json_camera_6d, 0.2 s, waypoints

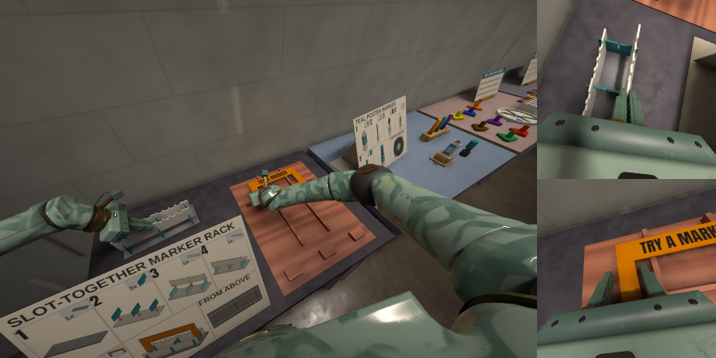R -54 58 783, -36 -5 93, 88 -34 32, 47. L -397 155 592, 48 34 81, 54 61 -58, 3. Base. Camera 629, 0 -69 -72
{"right": {"position": [-0.054, 0.058, 0.783], "rotation": [-0.299, -0.941, -0.160, 0.885, -0.336, 0.323], "gripper": 0.047}, "left": {"position": [-0.397, 0.155, 0.592], "rotation": [0.688, -0.717, -0.111, 0.541, 0.609, -0.580], "gripper": 0.003}, "base": [0.000, 0.000, 0.000]}

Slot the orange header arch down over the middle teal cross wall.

{"right": {"position": [-0.054, 0.058, 0.783], "rotation": [-0.299, -0.941, -0.160, 0.885, -0.336, 0.322], "gripper": 0.047}, "left": {"position": [-0.397, 0.157, 0.594], "rotation": [0.688, -0.717, -0.114, 0.540, 0.610, -0.579], "gripper": 0.000}, "base": [0.000, 0.000, 0.000]}
